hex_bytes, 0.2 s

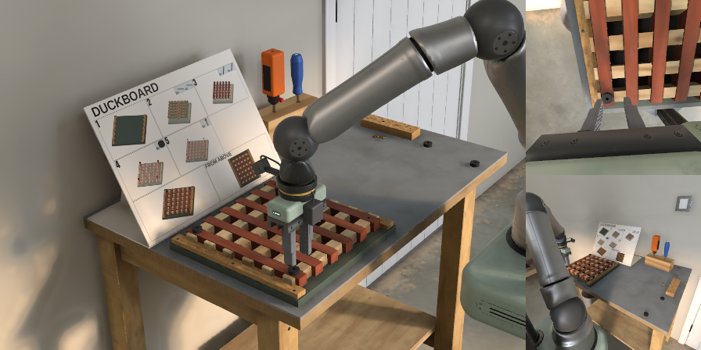R 33 823 1277, 0 100 0, 64 0 77, 34. Base. Camera 897, -2 46 89, 100 4 0

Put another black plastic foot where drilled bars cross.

7DFA897D3800800800AFB800800800
